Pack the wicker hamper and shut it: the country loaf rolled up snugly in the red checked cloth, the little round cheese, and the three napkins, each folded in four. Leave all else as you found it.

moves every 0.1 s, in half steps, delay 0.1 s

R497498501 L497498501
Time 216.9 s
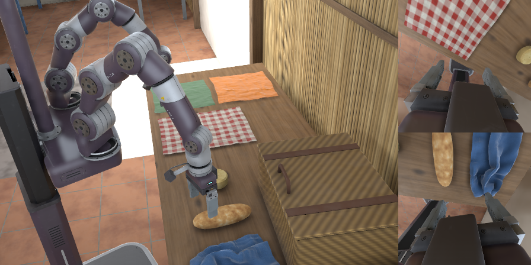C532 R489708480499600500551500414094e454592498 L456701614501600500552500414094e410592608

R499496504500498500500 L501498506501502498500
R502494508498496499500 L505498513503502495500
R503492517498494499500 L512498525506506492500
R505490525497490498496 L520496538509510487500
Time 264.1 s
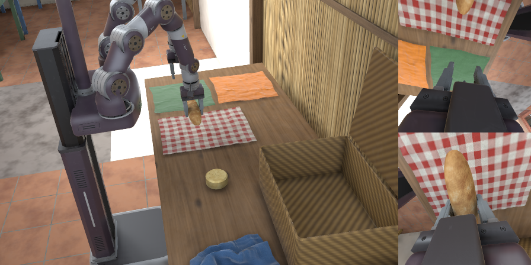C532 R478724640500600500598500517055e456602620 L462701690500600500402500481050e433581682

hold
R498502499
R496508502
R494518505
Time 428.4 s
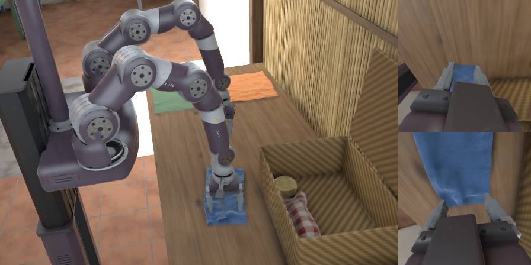C532 R505739509500600500600500502087e487615500 L507716589500600500599500483049e481594582

R499498509500510500500 L489492509
R499498509500512500496 L488492511
R498496510500514500500 L488492511500498500500
R499496512500518500497 L488492511500498500503
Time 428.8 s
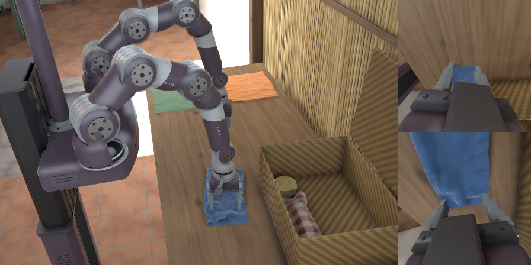C532 R505739511500600500600500494083e486615501 L505715592500600500599500484049e479593584

R500498514500522500500 L486492510500498500500
R500498514500524500500 L487492508
R499498516501526498500 L489492509500496500500
R500498517501528498495 L488492511
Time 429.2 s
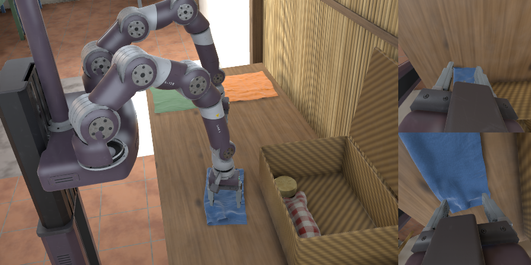C532 R505739514500600500597500478080e485615503 L502714594500600500599500486052e478591586

R499498519500530500500 L486492510502496501500
R499498519500532500500 L486492510502496501500
R499498519500534500500 L488494511500496500500
R501498520502536501495 L488494511500496500500
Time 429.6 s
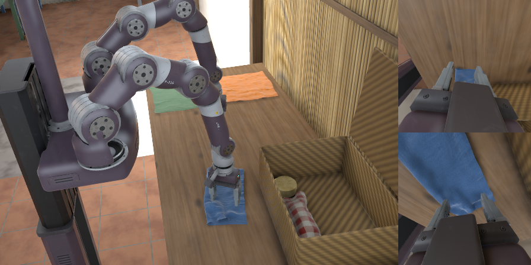C532 R505739518500600500591500459075e485615505 L500712596500600500599500489052e477590587

R501498520502536501500 L487492508500496500500
R499498519500538500500 L487492508500496500503
R499498519500538500500 L487494508500496500500
R501496520500538500495 L487494508500496500500
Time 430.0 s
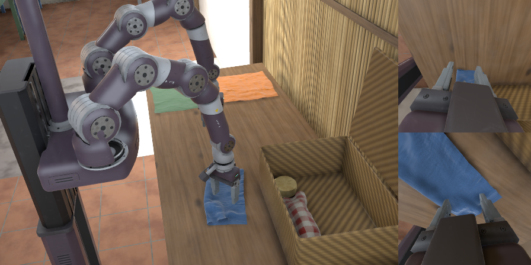C532 R506739522500600500576500435070e484616508 L498711599500600500600500492055e475589589

R501496520500538500500 L487492508500496500500
R499498519500536500500 L488494506500496500500
R502500518501536498500 L488494506
R502498518501536498496 L488494506500496500500
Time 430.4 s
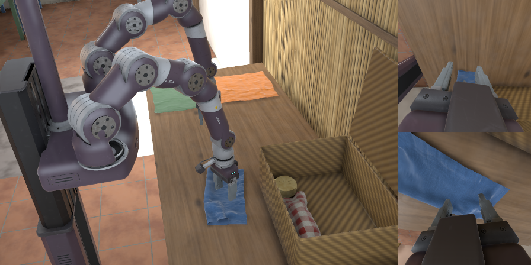C532 R506739527500600499552500415065e483617511 L495710601500600500600500495055e474587592

R500498517502534501500 L489494505
R499498516502532501500 L491494506502496501500
R500498514500530500500 L491494506
R501498516500528500497 L492494504500496500500
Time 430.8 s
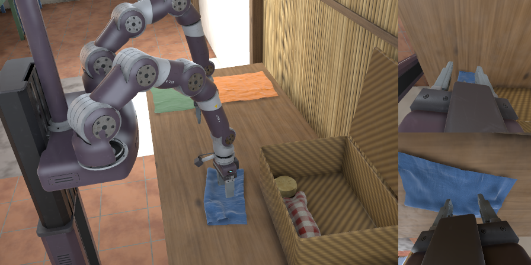C532 R506739532500600500528500404061e482618513 L493709603500600500600500498055e472586593

R501498513500524500500 L491496503
R499498512500522500500 L491496503500498500500
R499498509501520498500 L493496503500498500500
R499498509501518498500 L494496501
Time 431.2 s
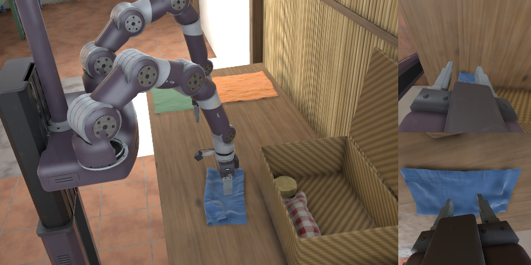C532 R507739535500600500511500401058e482619515 L492709604500600500600500499055e471586594

R500498507502514501500 L494496501500498500500
R499498504502510501497 L496496502
R499498502500506500497 L497496501
R499498502500504500500
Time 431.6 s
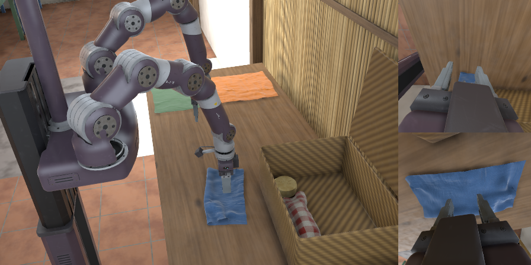C532 R507739536500600500501500400055e482619515 L491709605500600500600500501055e471585594

hold
hold
hold
R498502496
R498508496
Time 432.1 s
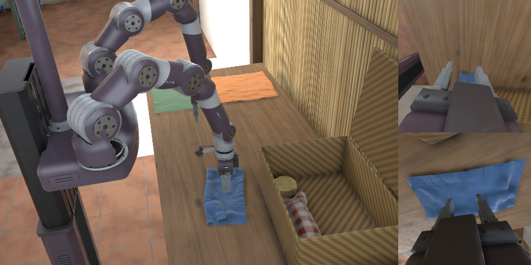C532 R507739537500600500499500400055e482619515 L491709605500600500600500501055e471585594

R496514495500502500500
R495520497
R495524497
R496526495501502498503
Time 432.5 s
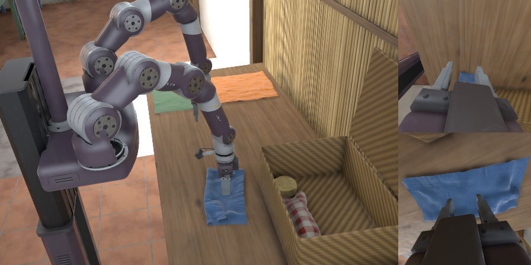C532 R506743536499600500498500400055e482624515 L491709605500600500600500501055e471585594

R496524495
R495522497
R495516497500502500500
R498510496
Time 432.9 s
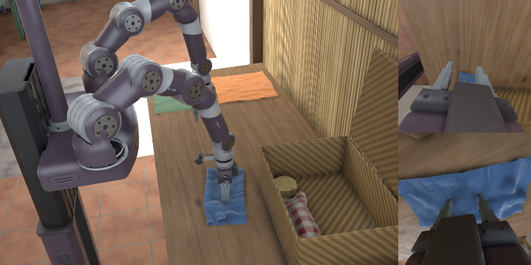C532 R506747536500600500498500400058e482627515 L491709605500600500600500501055e471585594

R498504496
hold
hold
R498500499500500500495
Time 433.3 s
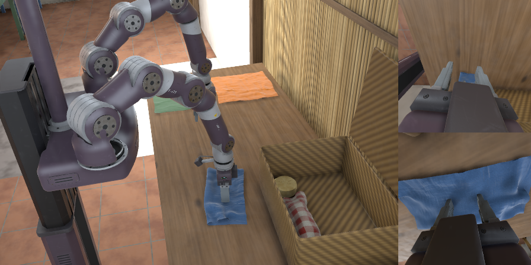C532 R506749536500600500497500400058e482629515 L491709605500600500600500501055e471585594

hold
hold
R497500498500500500497
hold
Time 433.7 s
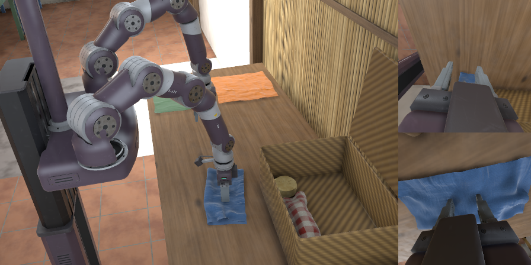C532 R506749536500600500497500400050e482629516 L491709605500600500600500501055e471585594

hold
R499500497502500501497
R499500497502500501497
R498500499500500500497
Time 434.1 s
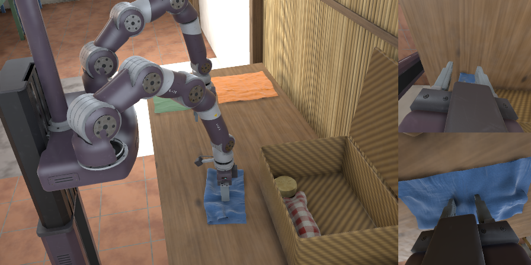C532 R506749536499600500497500400047e482629515 L491709605500600500600500501055e471585594

hold
hold
hold
R498500496501500498496
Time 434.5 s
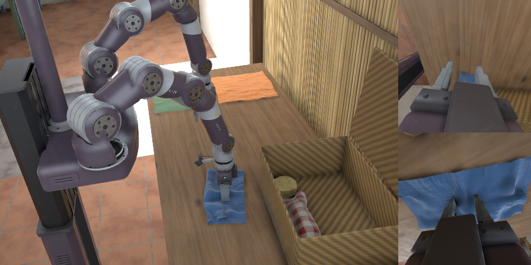C532 R506749536500600500497500400044e482629515 L491709605500600500600500501055e471585594

hold
hold
hold
R498500499500500500495
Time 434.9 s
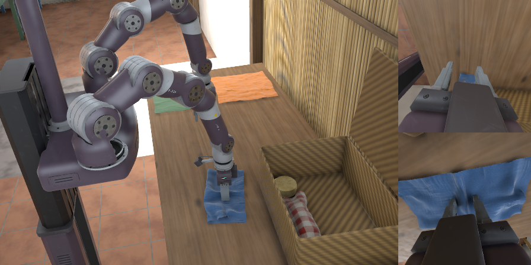C532 R506749536500600500497500400040e482628515 L491709605500600500600500501055e471585594

hold
R498500499500500500497
hold
R498500499502500501497
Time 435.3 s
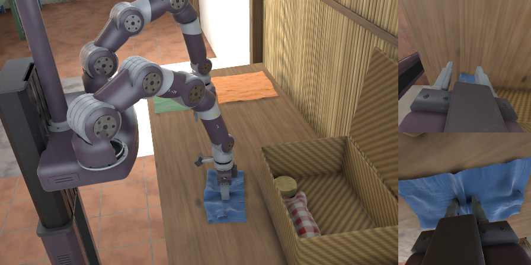C532 R506749536500600500497500400033e482629516 L491709605500600500600500501055e471585594

hold
R498500496500498500497
hold
R498500499500500500497
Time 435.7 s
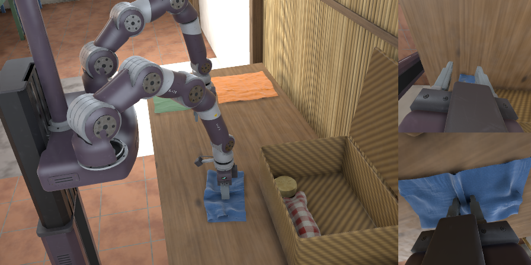C532 R506749535500600500497500400027e482629515 L491709605500600500600500501055e471585594

hold
R498500499500500500497
hold
R498500499501500498496
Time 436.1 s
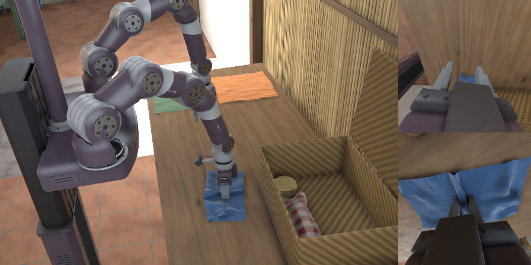C532 R506749536500600500497500400021e482629515 L491709605500600500600500501055e471585594

hold
hold
hold
R498500496502500501494
hold
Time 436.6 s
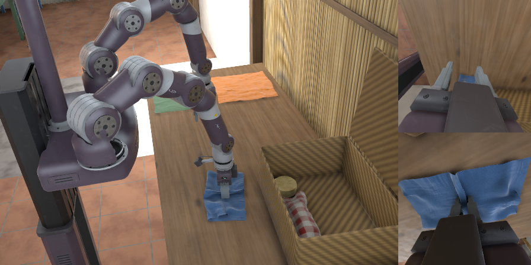C532 R506749536500600500497500400013e482628515 L491709605500600500600500501055e471585594

R498500499500500500500
hold
R497500498500500500495
hold
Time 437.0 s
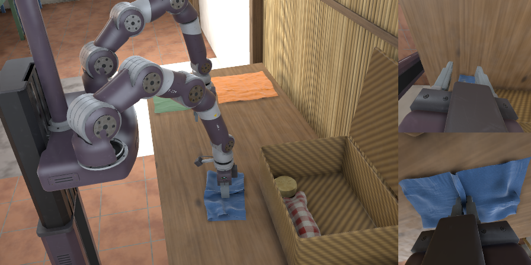C532 R506749536500600500497500400011e482628515 L491709605500600500600500501055e471585594

hold
hold
R498500496500500500494
hold
R497500498500500500495
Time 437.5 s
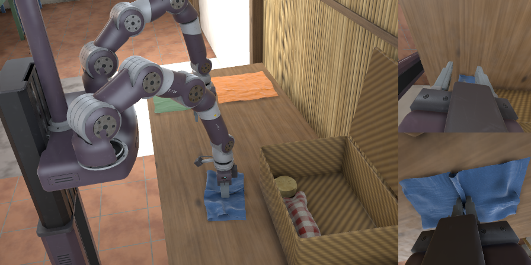C532 R506749536500600500497500400010e482628515 L491709605500600500600500501055e471585594

R498500499500500500495
R499502497500500500495
hold
R497500498
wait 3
R498498496
R498492496e496500495
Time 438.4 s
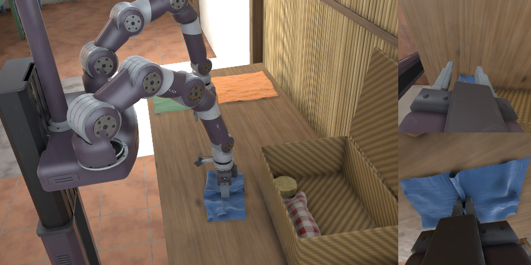C532 R506749536500600500497500400010e482628515 L491709605500600500600500501055e471585594

R497486498
R498478499
R498470499500498500500
R498466496
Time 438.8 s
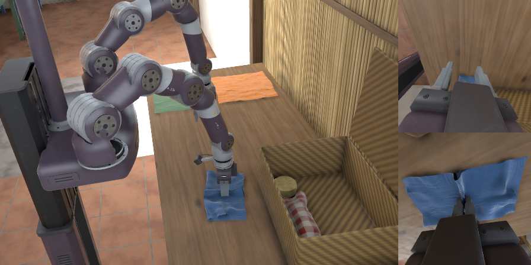C532 R506745536500600500497500400008e481624515 L491709605500600500600500501055e471585595

R499460497
R498454499
R498452499499498502500
R497450498
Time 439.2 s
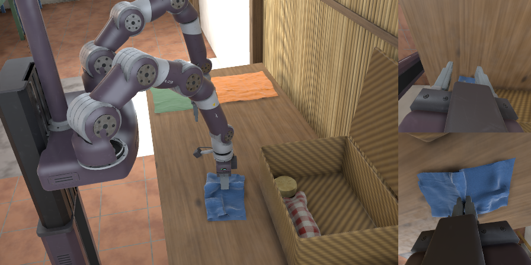C532 R506736536500600500498500400008e480616514 L491709605500600500600500501055e471585595

R499446497500498500500
R499444497
R497444498
R497444498499498502500
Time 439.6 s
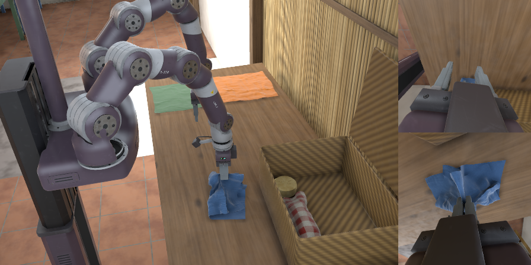C532 R506725535500600500499500400008e479605513 L491709605500600500600500501055e471585595

R499444497
R499444497500498500500
R497446498
R497448498500498500500
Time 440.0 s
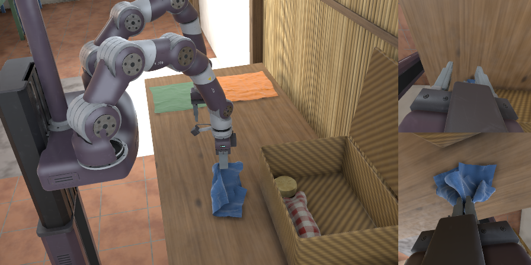C532 R506713535500600500501500400008e476595511 L491709605500600500600500501055e471585595

R498452499
R499454497
R499458497
R498462499499498502500
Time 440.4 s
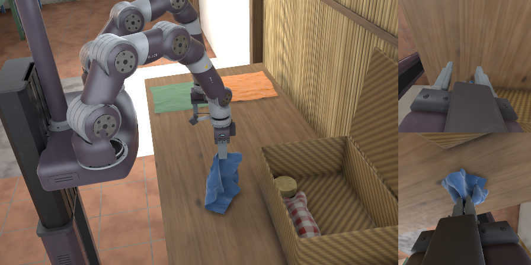C532 R506703535500600500501500400008e474588509 L491709605500600500600500501055e471585595

R498470499
R498476496
R498482496
R498488499
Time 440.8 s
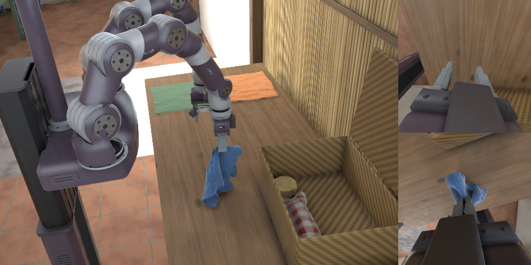C532 R506697535500600500502500400008e473584508 L491709605500600500600500501055e471585595

R498494499
hold
hold
hold
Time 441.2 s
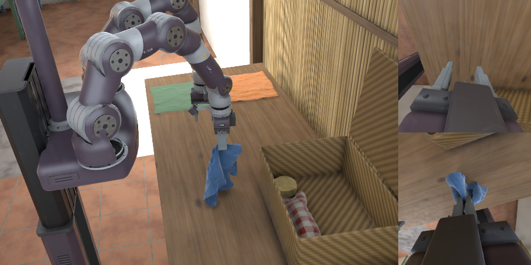C532 R506696536500600500502500400008e472584508 L491709605500600500600500501055e471585595

hold
hold
hold
hold
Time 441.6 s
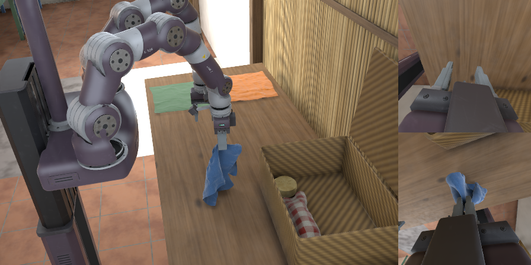C532 R506696536500600500502500400008e472584508 L491709605500600500600500501055e471585595

hold
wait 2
R501498503 L499498504
R503496509501498498500 L502498511
R506496519 L504500522
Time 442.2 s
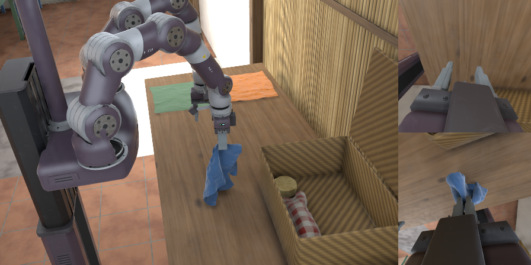C532 R506696537500600500503500400008e473584508 L491708606500600500600500501055e471585595

R509496528502498501500 L506502531
R513494538502496501500 L510502541
R515494542500496500500 L513500548
R516494547500494500500 L512502552
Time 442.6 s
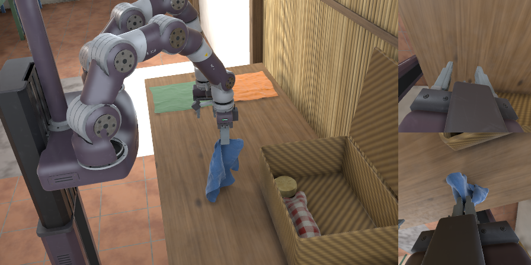C532 R509695543499600500505500400008e473586511 L493709614500600499600500501055e470587599

R517494553501494498500 L513502555
R517494553501496498500 L515502556
R517494553501496498500 L513502555
R517494553502494501500 L512502552
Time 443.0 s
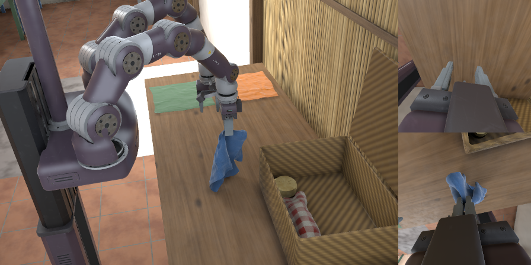C532 R513694557500600499509499400008e475593518 L497710628500600499600500501055e469593607

R515494549502494501500 L512500550
R511494544501494498500 L510500541
R509494540501494498500 L508500535
R504496532 L504500522
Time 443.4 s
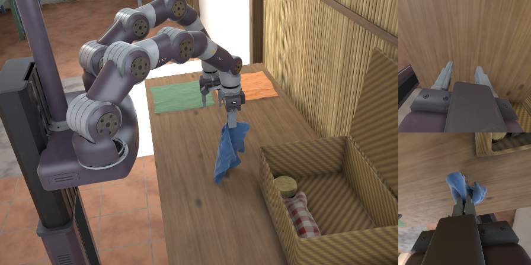C532 R516694566500600500513500401008e476598522 L499711637500600499600500500055e468596610

R498500523503496499500e505512518 L503498514e498508503
R490506515e501504516 Le497506501
R482514509500496500500e496506512 Le498504499
R469524506500496500500
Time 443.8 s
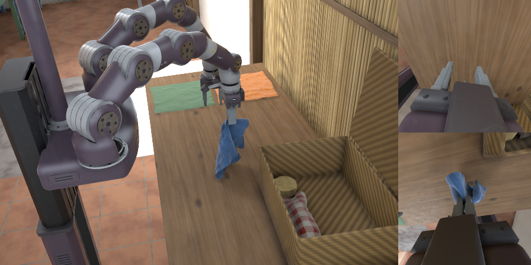C532 R515695571500600500515500401008e476601526 L500711640500600500600500501055e467598612

R462532503
R458536500500498500500
R458536498500498500500
R460534494
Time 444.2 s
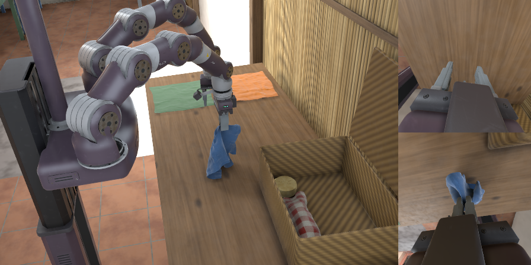C532 R506703572500600500518500402008e473603528 L500711640500600500600500501055e467599612

R465532491
R465530491
R467528492
R467528492
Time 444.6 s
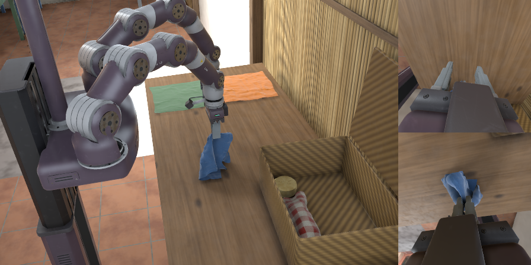C532 R499710571500600500518500402008e470604530 L500711640500600500600500501055e467599612

R466528493
R464528492
R465528491
R465528491
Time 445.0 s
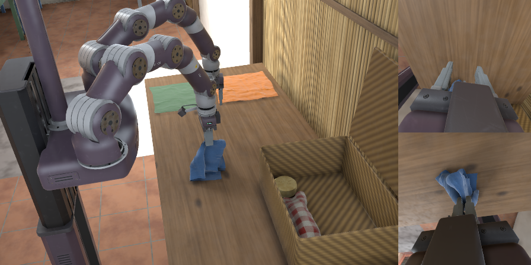C532 R492717570500600500518500402008e467606531 L500711640500600500600500501055e467599612

R464530492
R464528492
R464528492
R464528492
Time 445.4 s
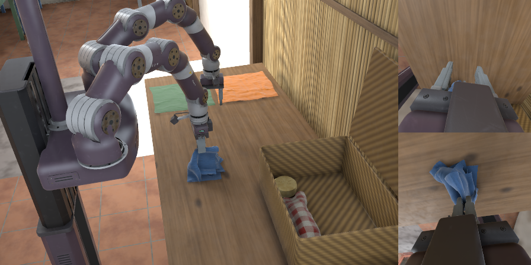C532 R485723568500600500518500402008e464609533 L500711640500600500600500501055e467599612

R462530491
R462530491
R464528492
R464526492
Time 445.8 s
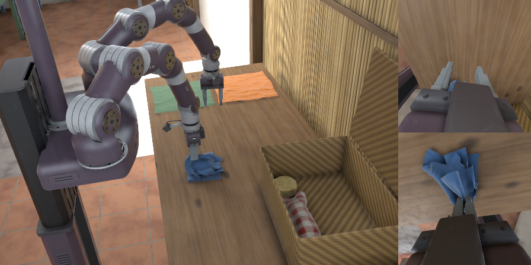C532 R478730567500600500518500402008e461612534 L500711640500600500600500501055e467599612

R465526491
R465526491
R464524492
R464524492
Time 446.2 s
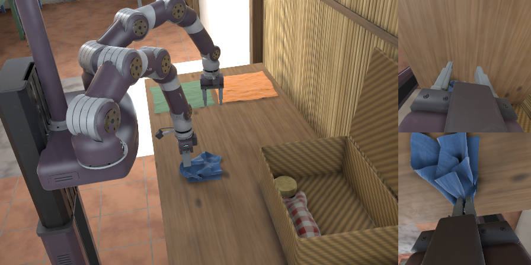C532 R469736565500600500518500402008e456616536 L500711640500600500600500501055e467599612

R464524492
R469518493
R477512494
R488506496
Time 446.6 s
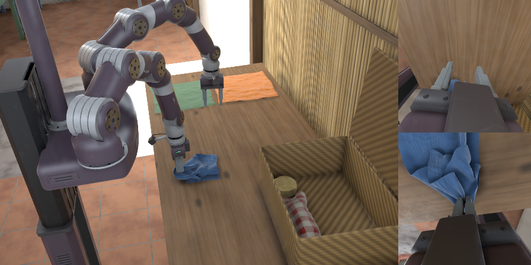C532 R463741564500600500518500402008e453619537 L500711640500600500600500501055e467599611

hold
hold
hold
R499498497500500500506
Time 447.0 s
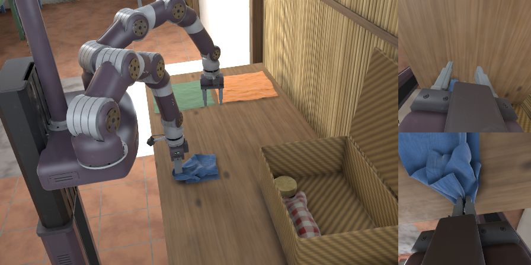C532 R463741564500600500518500402008e453620537 L500711640500600500600500501055e467599611

hold
R498498499500500500510
R497498498500500500504
hold
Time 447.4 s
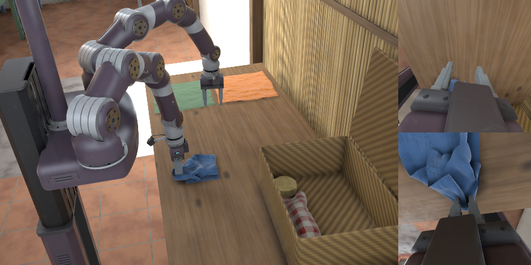C532 R463741564499600500518500402020e453620537 L500711640500600500600500501055e467599611

hold
hold
hold
R499498497501500498511
